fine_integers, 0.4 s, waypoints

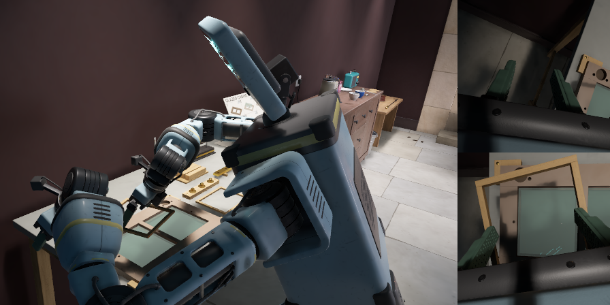R 476 80 145, 49 -5 -87, -6 -100 3, 108. L 565 313 180, 59 -5 -80, -8 -100 0, 50. Base. Camera -18 880 707, 26 -89 -37, -95 -31 8
47598,7985,14475,29983,-727,7942,10841,56482,31320,17976,29597,-1188,9733,5040,0,0,0

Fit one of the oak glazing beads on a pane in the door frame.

47527,7817,14479,30001,-731,7958,11000,56418,31100,18072,29612,-1201,9745,5040,-2451,-4019,-1201
